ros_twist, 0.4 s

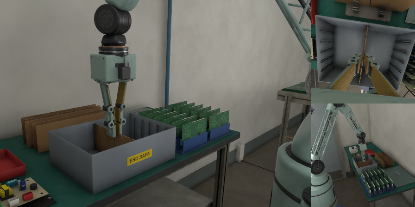R 581 244 862, 0 0 -100, 1 -100 0, 12. Base. Camera -102 757 1160, 68 -70 -24, -71 -70 2

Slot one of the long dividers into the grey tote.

twist: {linear: {x: 0.035, y: -0.006, z: 0.120}, angular: {x: 0.00, y: -0.01, z: 0.09}}
gripper: {position: 0.012}
cmd_vel: {linear: {x: 0.000, y: 0.000}, angular: {z: 0.000}}
